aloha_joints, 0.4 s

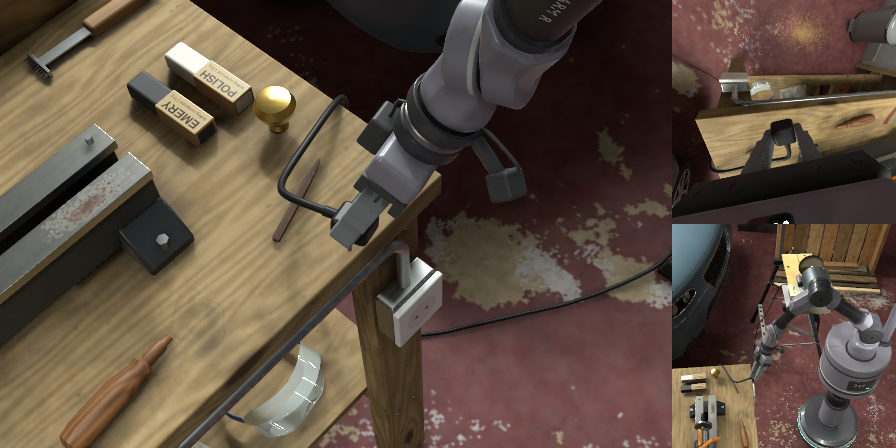R joints 97 46 106 63 26 -92, 61 -539 950, 32 -35 -88, 93 29 23, 35. Torso joints 231. Camera 383 -160 1718, -33 -43 -84, -69 72 -9
[1.690, 0.808, 1.855, 1.105, 0.459, -1.614, 0.32, 0.231]

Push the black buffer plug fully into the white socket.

[1.758, 0.773, 1.914, 1.174, 0.561, -1.623, 0.23, 0.231]
